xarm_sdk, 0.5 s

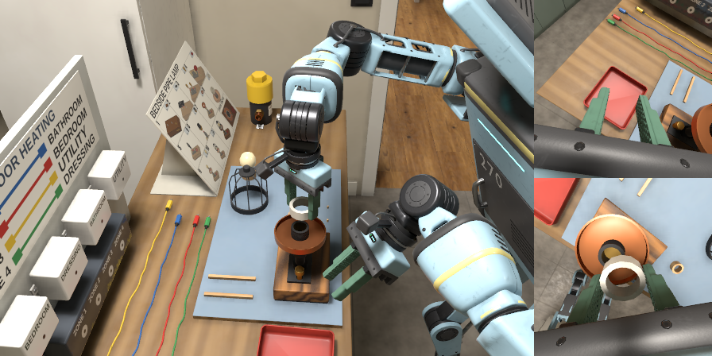R 517 -41 219, 0 0 -100, 56 -83 0, 50. L 506 178 239, 70 7 -71, 9 -100 -1, 35. Base. Camera 680 700 927, -10 -76 -64, -99 16 -4
right.set_servo_cartesian([517.3, -41.2, 219.0, -179.9, 0.2, 33.8])
right.set_gripper_position(389)
left.set_servo_cartesian([506.5, 177.7, 238.8, -179.6, -44.8, 5.0])
left.set_gripper_position(271)
base.move(0.0, 0.0, 0.0)

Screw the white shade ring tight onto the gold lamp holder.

right.set_servo_cartesian([526.1, -20.8, 205.9, -179.9, 0.1, 36.7])
right.set_gripper_position(306)
left.set_servo_cartesian([506.3, 177.4, 239.3, -179.6, -44.9, 5.0])
base.move(0.0, 0.1, 0.0)
